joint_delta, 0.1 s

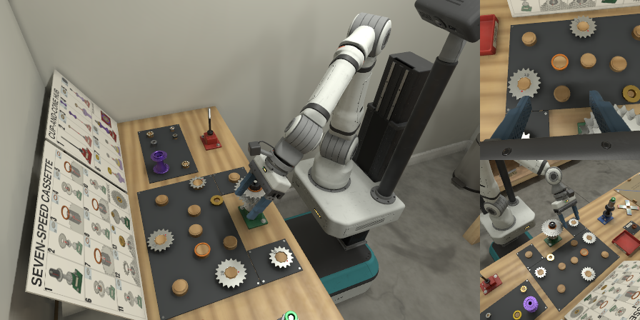R joints -34 -1 116 -32 38 -125, 507 219 160, 59 1 -81, 1 -100 0, 72. Torso joints 320. Camera 721 701 762, -28 -70 -66, -94 35 3

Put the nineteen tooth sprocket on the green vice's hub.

R474582451449495591523
